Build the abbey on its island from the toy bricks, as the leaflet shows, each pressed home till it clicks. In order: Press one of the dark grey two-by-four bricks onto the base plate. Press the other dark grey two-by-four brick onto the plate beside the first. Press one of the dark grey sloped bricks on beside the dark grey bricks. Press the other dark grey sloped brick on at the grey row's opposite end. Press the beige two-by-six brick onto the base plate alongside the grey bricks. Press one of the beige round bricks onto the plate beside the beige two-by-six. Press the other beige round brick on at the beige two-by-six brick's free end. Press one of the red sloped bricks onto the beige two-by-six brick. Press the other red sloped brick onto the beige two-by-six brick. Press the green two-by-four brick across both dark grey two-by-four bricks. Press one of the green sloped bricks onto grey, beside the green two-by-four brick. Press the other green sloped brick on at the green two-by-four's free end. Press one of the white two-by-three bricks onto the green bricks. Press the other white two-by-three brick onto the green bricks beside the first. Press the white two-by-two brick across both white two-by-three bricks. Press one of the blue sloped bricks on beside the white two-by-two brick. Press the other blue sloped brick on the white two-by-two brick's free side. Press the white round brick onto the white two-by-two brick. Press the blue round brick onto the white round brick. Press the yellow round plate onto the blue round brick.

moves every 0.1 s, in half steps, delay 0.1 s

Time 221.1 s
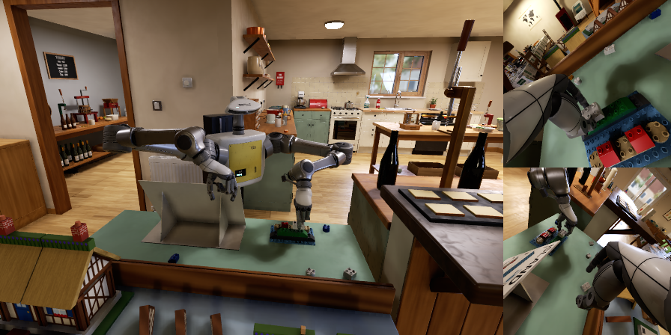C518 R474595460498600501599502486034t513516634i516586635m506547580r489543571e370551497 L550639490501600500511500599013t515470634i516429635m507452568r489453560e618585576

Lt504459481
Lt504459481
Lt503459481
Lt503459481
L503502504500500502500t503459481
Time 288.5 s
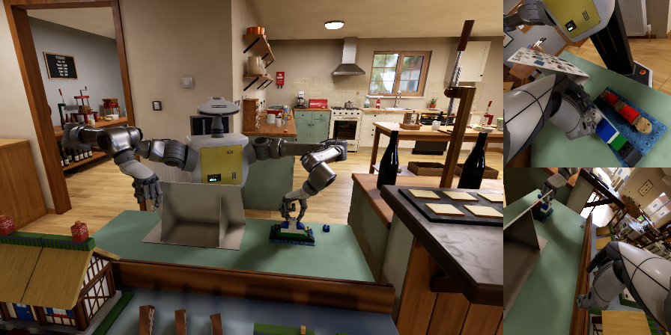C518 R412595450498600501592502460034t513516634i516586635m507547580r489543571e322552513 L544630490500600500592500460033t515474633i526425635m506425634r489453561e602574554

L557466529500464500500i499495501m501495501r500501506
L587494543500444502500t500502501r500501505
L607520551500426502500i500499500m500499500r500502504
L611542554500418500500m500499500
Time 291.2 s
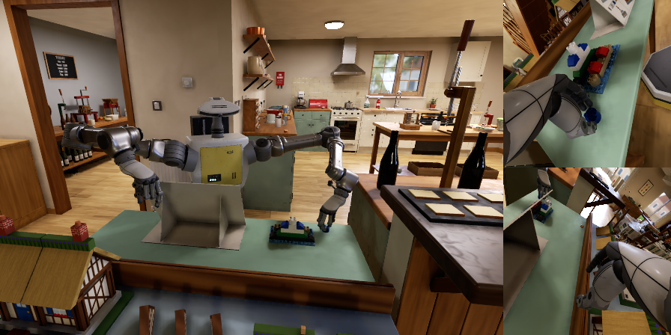C518 R412595450498600501592502460034t513516634i516586635m507547580r489543571e322552513 L585653509500600500577500563029t515472634i526427635m507427635r489456571e609568603

L498504502t502478493i498510497m499510496r500500497
Lt504463485i497518494m499517493
Lt504462482i498520493m499518492r500500497
Lt504461482i498522492m500519492r500500497
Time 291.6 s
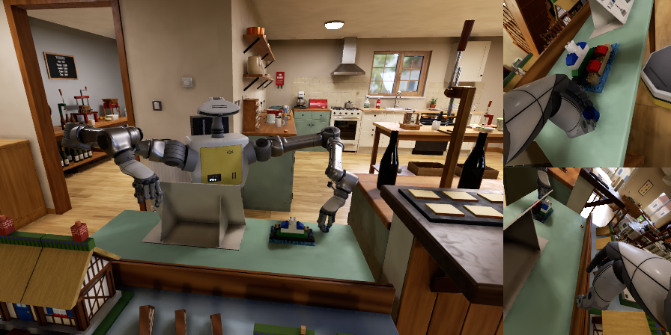C518 R412595450498600501592502460034t513516634i516586635m507547580r489543571e322552513 L585654509500600500577500563023t516468633i525428635m506430634r489456569e609569602

Lt504463483i498521493m500518493r500500497
Lt503465485i497520493m500517493r500500497
Lt502470488i496517495m499515494r500499497
L498490500502498500500t502473490i497515495m499514495r500499497
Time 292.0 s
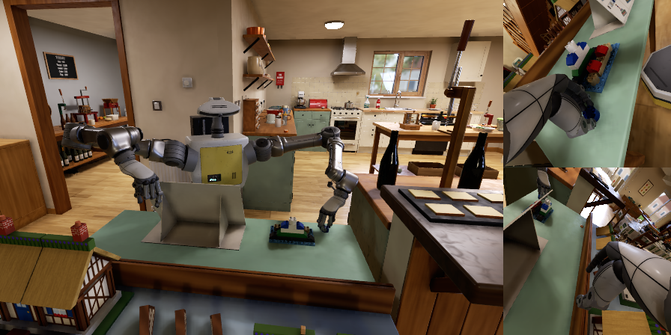C518 R412595450498600501592502460034t513516634i516586635m507547580r489543571e322552513 L585654509500600499577500563023t516468633i527429635m507430634r489456565e609569602

L496476499t501476492i497514496m499512496r500499497
L485456495500496502500t501481494i498512497m500510497r500499497
L469438490500492502500t500487496i498509498m500507498
L451424480500488500500t500487496i499508498m500506498r500499498e495472497
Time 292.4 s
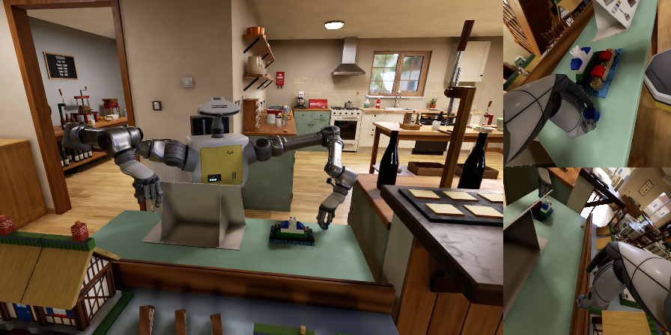C518 R412595450498600501592502460034t513516634i516586635m507547580r489543571e322552513 L583648508499600500576500565024t515469634i526428635m507430635r489455561e608567603

L430418470500484500500t500487497r500499499
L417420464500482500500t500485496i499509498m500507498
L410424462500480500500t501479494i498511497m500509497
L408430460500480500500t501476492i498513496m499511496
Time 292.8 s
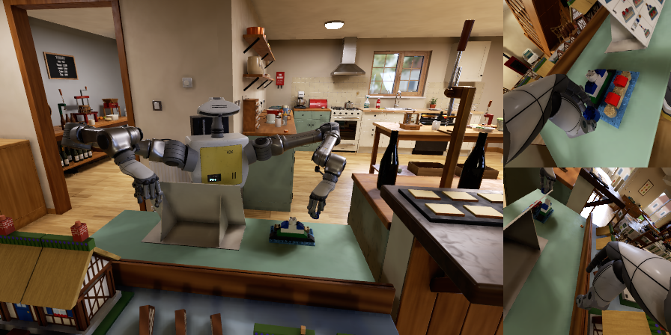C518 R412595450498600501592502460034t513516634i516586635m507547580r489543571e322551513 L568631501500600501567499574024t515470634i526429635m507430635r489454560e608562602

L408438460498480502500t501475491
L413458463498484502500t501476492
L422478467498488502500t501477492m500510496e501506434
L444508477500492500500t501477492e501510447
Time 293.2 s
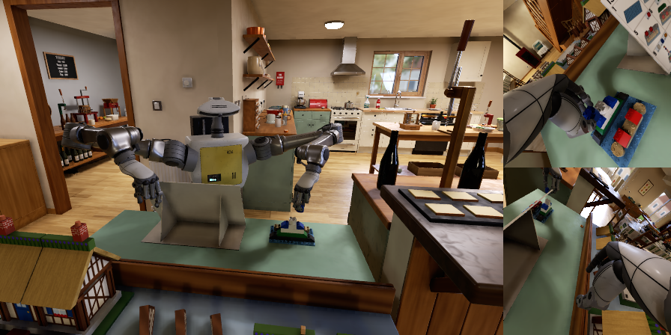C518 R412595450498600501592502460034t513516634i516586635m507547580r489543571e322551513 L549620493500600501557499582023t515469634i526429635m506430635r489454560e608562591

L467530489t501478493i498512497
L487532497498498502500t501479493m500509496
L496524501t500479493
L500512502t500483495i499510497m500507497
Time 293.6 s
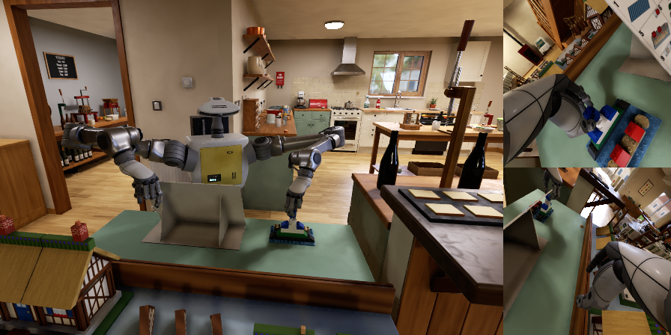C518 R412595450498600501592502460034t513516634i516586635m507547580r489543571e322552513 L543625490499600501555500584024t515469634i526429635m506430635r489454560e608565582

Lt499487497i499508498m500505499
L500500502t499487497
Lt499487496i499507498m500505498
Lt499487496
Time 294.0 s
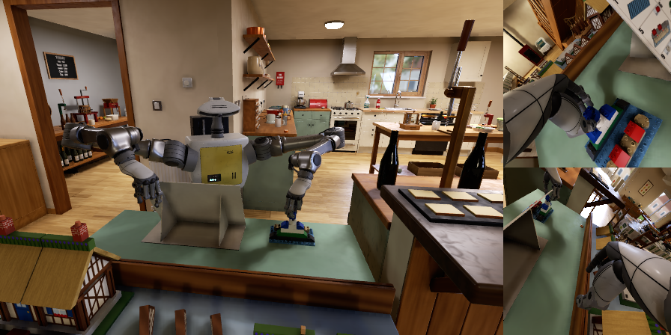C518 R412595450498600501592502460034t513516634i516586635m507547580r489543571e322552513 L543626490499600501555500584024t515470634i526429635m507430635r489454560e608566582

Lt499488497
L501498504t499486496
Lt500484496i498508498m500506498
Lt500483495i498509498m500507498
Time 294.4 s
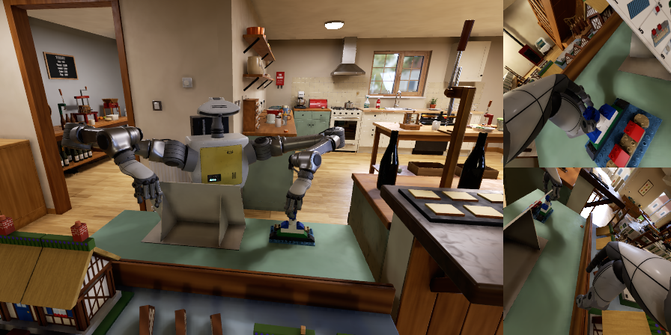C518 R412595450498600501592502460034t513516634i516586635m507547580r489543571e322552513 L543626490499600501555500584024t515470634i526429635m507430635r489454560e608566583

Lt500481495i498510498m500508498
Lt500482495i499511497
Lt500483495i499510497
L502500502500498498500t499484496m500507497
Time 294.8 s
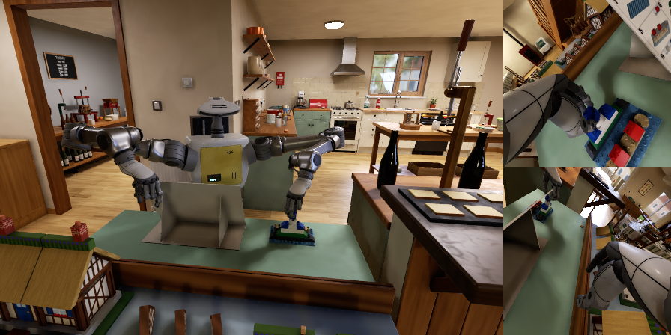C518 R412595450498600501592502460034t513516634i516586635m507547580r489543571e322552513 L543626490499600501555500584024t515470634i526429636m507430635r489454560e608566583

L504502499t499485496i498508497
L502504500500498498500t499486496i498508498m500506498
L500504500t499486496m500505498
L500502500t499485496
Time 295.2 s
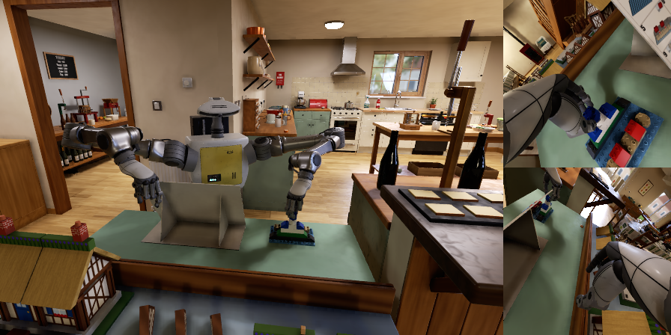C518 R412595450498600501592502460034t513516634i516586635m507547580r489543571e322552513 L544627490500600500554499584024t515470634i526429635m507430635r489454560e608566582

L500502498t499484496m500506498
Lt500482495i499510498m500507498
L496502503t500479494i499511497m500508497
L497502507t500479494
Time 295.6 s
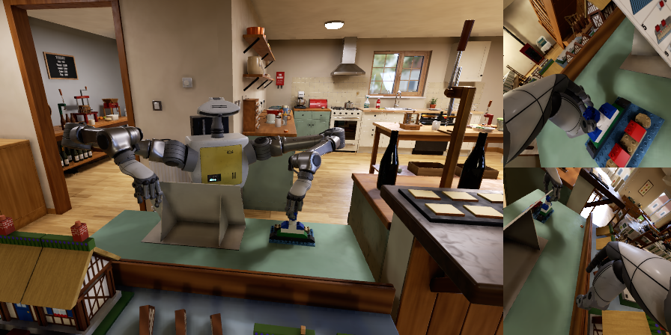C518 R412595450498600501592502460034t513516634i516586635m507547580r489543571e322552513 L544627489501600500554499584024t515470634i526429636m507430635r489454560e608566582

L500502510t500480494
L504502507t500481494i498510497
L507502503t500482495
L505502497t500483495
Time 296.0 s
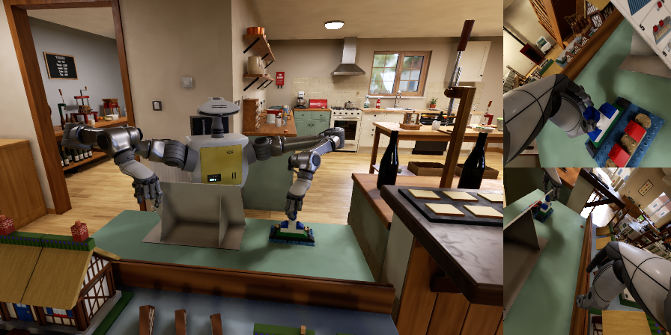C518 R412595450498600501592502460034t513516634i516586635m507547580r489543571e322552513 L544627490501600500554500584024t515470634i526429636m507430635r489454560e608566583

L501502496t500483495i498510497m499507497
L498506498t500482495
L498512502t500481494
L499516504t500479494i498510497m500507498
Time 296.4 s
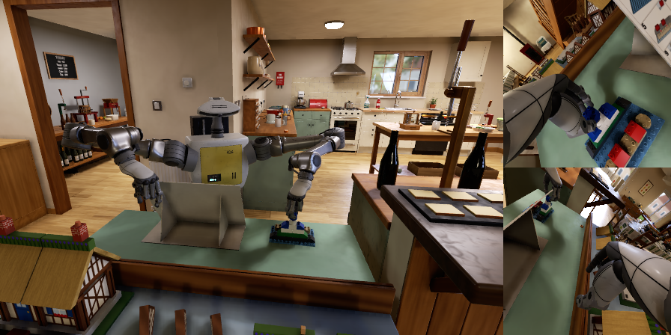C518 R412595450498600501592502460034t513516634i516586635m507547580r489543571e322552513 L544628490501600500554500584024t515470634i526430635m507431634r489454560e608566582

L499520504t500478494i498511497m500508498
L498520502t500477493
Lt502476493m500510497
Lt502476493
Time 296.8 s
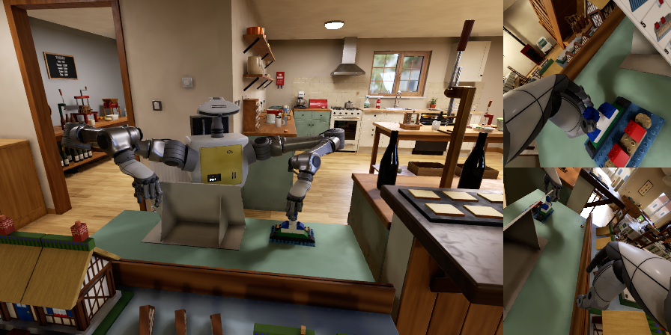C518 R412595450498600501592502460034t513516634i516586635m507547580r489543571e322551513 L544629490501600499554500584023t515470634i526430635m507431634r489454560e609567582

Lt502476493
L501518504t502476493
L501514504t501488497i499505498m500505498
L499508504t500501500i500501500m500501500
L499502504i500499500m500499500
L501498504
L501492504t500500499i500499500m500499500
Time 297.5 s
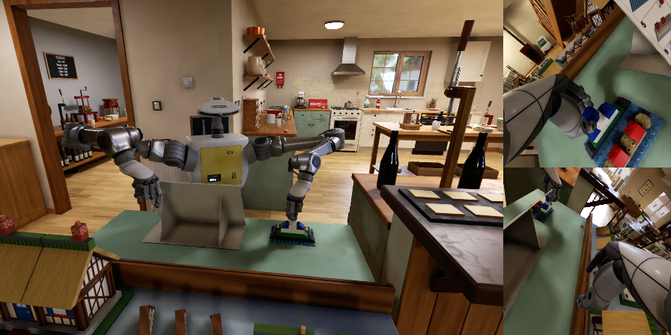C518 R412595450498600501592502460034t513516634i516586635m507547580r489543571e322552513 L544629490501600500554499584026t515472634i526429635m507430634r489454560e609567582

L499486504t500501500i500499500m500499500
L498478502t499504500i500495500m500495500r500500501
L500468502t499508500i500491500m500489500r500502505
L500464502t498510500i500489500m500487500r500503507
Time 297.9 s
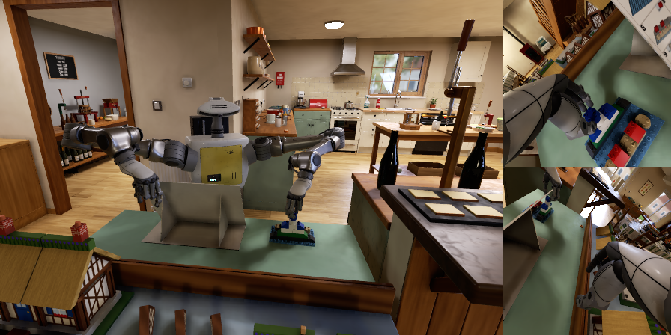C518 R412595450498600501592502460034t513516634i516586635m507547580r489543571e322552513 L544626490501600500554499584030t515474634i526427635m507428635r489454560e608566582

L500464502t499507500r500503507
L498472500r500501506
Lr500500504
L500496502
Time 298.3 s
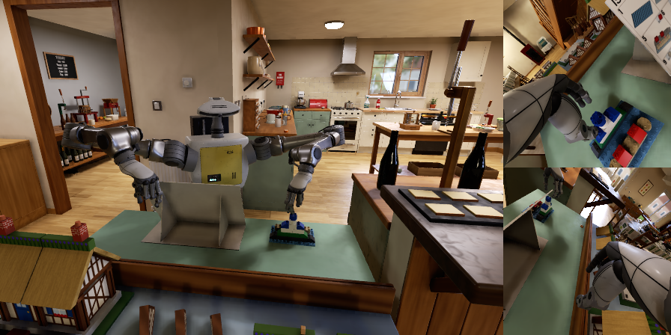C518 R412595450498600501592502460034t513516634i516586635m507547580r489543571e322552513 L544619490501600500554500584051t513483634i526416635m507415635r489457568e608563583

Lr500500501
Lr500500501
Li499498501m500501500
Lt499506502i498491502m499513495
Lt497516501i494482501m498530478
